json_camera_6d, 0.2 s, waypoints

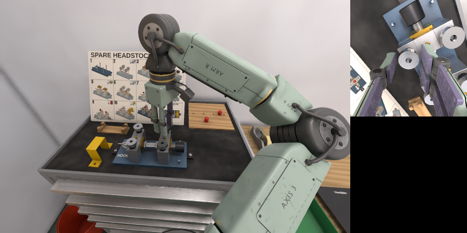R -31 26 424, 0 80 61, -54 51 -67, 35. Base. Camera 1348, 0 -79 -61
{"arm": {"position": [-0.031, 0.026, 0.424], "rotation": [0.841, 0.331, -0.429, -0.542, 0.507, -0.670], "gripper": 0.035}, "base": [0.000, 0.000, 0.000]}

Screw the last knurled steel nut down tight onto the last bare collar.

{"arm": {"position": [-0.031, 0.027, 0.423], "rotation": [0.846, 0.320, -0.426, -0.533, 0.514, -0.672], "gripper": 0.035}, "base": [0.000, 0.000, 0.000]}
